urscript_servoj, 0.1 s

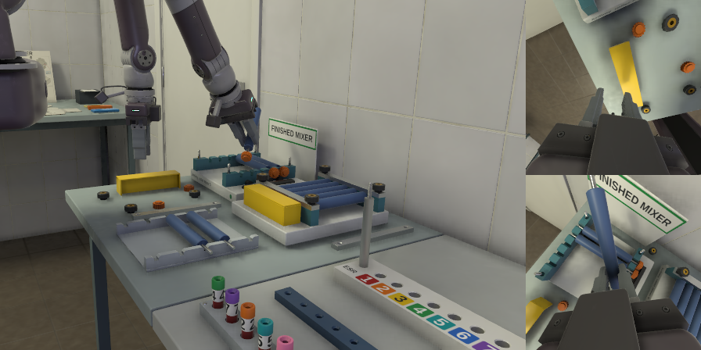R joints -31 67 3 72 -67 7 51, 616 113 128, 55 19 -81, 63 -73 25, 21. L joints 10 43 21 108 -2 8 -39, 398 252 86, 0 0 -100, -50 -86 -1, 36. Torso joints 843. Base. Camera 43 -875 339, 51 82 -25, 85 -52 3
servoj([-0.5389, 1.1611, 0.0581, 1.2565, -1.1740, 0.1260, 0.8833]) # right
rq_move(199) # right
servoj([0.1785, 0.7466, 0.3604, 1.8848, -0.0333, 0.1431, -0.6727]) # left
rq_move(159) # left
set_torso([0.843])
set_base([0.000, 0.000, 0.0000])

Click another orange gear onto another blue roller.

servoj([-0.5823, 1.2168, 0.0145, 1.2265, -1.2885, 0.2526, 0.6505]) # right
rq_move(255) # right
servoj([0.1790, 0.7462, 0.3606, 1.8854, -0.0312, 0.1424, -0.6750]) # left
set_base([0.000, 0.000, -0.0001])
